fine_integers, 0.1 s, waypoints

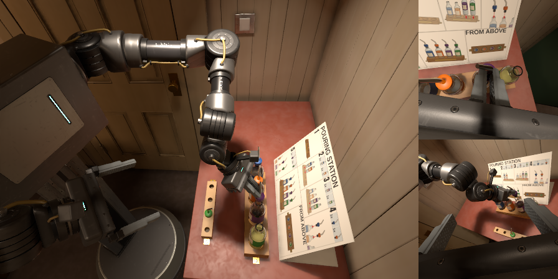R 445 6 514, 37 84 -40, 81 -50 -31, 110. L 614 241 245, 65 4 -75, 6 -100 0, 7. Base. Camera 709 -110 944, -37 52 -77, 87 49 -8
44484,556,51447,-19671,-8499,-10284,11000,61419,24096,24515,-29211,-794,-10919,673,0,0,0

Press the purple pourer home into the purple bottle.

44448,630,51465,-19674,-8510,-10289,11000,61454,24190,23399,-29189,-903,-10891,0,-12,1,3
